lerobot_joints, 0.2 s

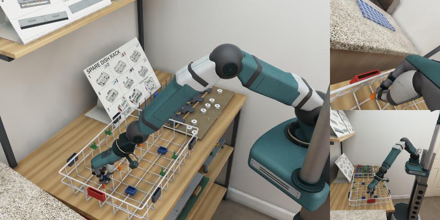R joints -55 53 86 -1 1, 439 567 113, 3 7 -100, 58 81 7, 0, tips 15 39 125, 18 49 125, 6 44 72. Torso joints 751. Base. Camera -331 896 998, 64 -50 -58, -61 -79 0
{"j1.pos": -54.9, "j2.pos": 53.3, "j3.pos": 86.2, "j4.pos": -0.7, "j5.pos": 1.0, "grip.pos": 0, "thumb_x.pos": 15.1, "thumb_y.pos": 39.3, "thumb_z.pos": 125.0, "index_x.pos": 18.4, "index_y.pos": 48.8, "index_z.pos": 124.9, "middle_x.pos": 6.1, "middle_y.pos": 43.7, "middle_z.pos": 71.9, "t1.pos": 751.5, "forward.pos": 0.0, "left.pos": 0.0, "turn_left.pos": 0.0}

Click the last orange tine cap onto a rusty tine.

{"j1.pos": -55.0, "j2.pos": 53.4, "j3.pos": 86.2, "j4.pos": -0.8, "j5.pos": 1.0, "grip.pos": 0, "thumb_x.pos": 15.2, "thumb_y.pos": 43.2, "thumb_z.pos": 123.7, "index_x.pos": 16.8, "index_y.pos": 51.0, "index_z.pos": 124.9, "middle_x.pos": 6.1, "middle_y.pos": 43.7, "middle_z.pos": 70.6, "t1.pos": 751.5, "forward.pos": 0.0, "left.pos": 0.0, "turn_left.pos": 0.0}
